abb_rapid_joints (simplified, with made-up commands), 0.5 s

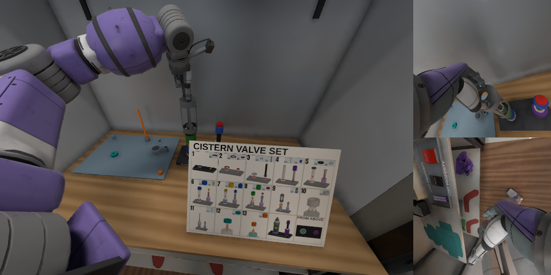R joints -22 30 -10 104 -100 42 -117, 140 -107 677, 11 99 -12, 17 -14 -97, 96, tips 15 -12 123, 21 106 124, 4 106 125, -13 107 122. L joints 142 67 -99 100 66 -94 76, 531 403 1150, 3 -2 -100, -67 -74 -1, 28, tips 15 -25 124, 24 -67 125, 7 -68 125, -10 -43 56. Torso joints 442. Base. Head 35 37. Camera 153 50 1340, 65 45 -61, 57 -82 0
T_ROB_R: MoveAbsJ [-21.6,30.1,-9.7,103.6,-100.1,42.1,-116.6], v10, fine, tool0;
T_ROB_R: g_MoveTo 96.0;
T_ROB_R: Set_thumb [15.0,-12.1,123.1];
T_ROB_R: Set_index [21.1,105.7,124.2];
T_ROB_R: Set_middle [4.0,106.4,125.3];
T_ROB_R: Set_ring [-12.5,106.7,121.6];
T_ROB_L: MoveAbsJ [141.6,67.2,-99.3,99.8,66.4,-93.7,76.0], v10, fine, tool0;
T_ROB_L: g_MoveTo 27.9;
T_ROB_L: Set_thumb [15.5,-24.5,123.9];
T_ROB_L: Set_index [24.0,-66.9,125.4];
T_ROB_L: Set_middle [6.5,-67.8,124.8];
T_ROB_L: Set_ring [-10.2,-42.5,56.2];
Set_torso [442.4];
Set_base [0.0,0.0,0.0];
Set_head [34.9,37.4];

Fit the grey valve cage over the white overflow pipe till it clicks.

T_ROB_R: Set_thumb [14.9,-12.0,123.1];
T_ROB_R: Set_index [21.1,105.6,124.3];
T_ROB_R: Set_middle [3.9,106.3,125.3];
T_ROB_R: Set_ring [-12.6,106.7,121.6];
T_ROB_L: MoveAbsJ [140.4,67.8,-99.5,100.7,65.7,-92.6,76.9], v20, fine, tool0;
T_ROB_L: g_MoveTo 13.1;
T_ROB_L: Set_thumb [17.2,-44.3,118.2];
T_ROB_L: Set_index [22.9,-57.3,122.0];
T_ROB_L: Set_middle [6.2,-58.8,121.3];
T_ROB_L: Set_ring [-10.2,-42.1,56.4];
Set_base [0.0,0.1,0.0];
